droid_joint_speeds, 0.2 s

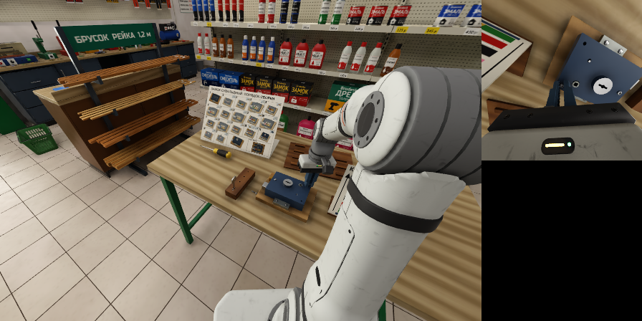R joints 17 9 117 0 55 164, 460 -123 73, -1 0 -100, 2 100 0, 7. Torso joints 342. Base. Camera 9 148 563, 77 -2 -64, -3 -100 0

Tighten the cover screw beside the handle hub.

[0.00, -0.01, 0.01, 0.00, -0.01, 0.11, 1.00, 0.000, 0.000, 0.000, 0.00]
